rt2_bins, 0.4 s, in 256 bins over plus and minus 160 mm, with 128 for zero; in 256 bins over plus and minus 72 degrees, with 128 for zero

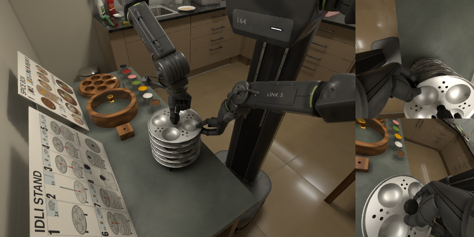R 412 -82 190, 27 17 -95, -82 -47 -32, 27, tips 12 12 104, 13 67 105, 5 37 62, -8 34 55, -17 33 50. L 368 -11 156, 43 -82 -37, 23 -30 93, 0, tips 13 -32 103, 20 -41 103, 5 -43 104, -8 -32 49, -18 -35 43. Base. Camera 746 297 632, -50 -55 -67, -72 69 -2

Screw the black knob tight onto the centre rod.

0 128 128 128 128 128 128 184 128 131 128 128 124 128 128 128 128 128 128 128 128 128 128 128 128 128 128 128 128 255 128 128 128 128 128 128 128 128 128 128 128 128 128 128 128 128 128 128
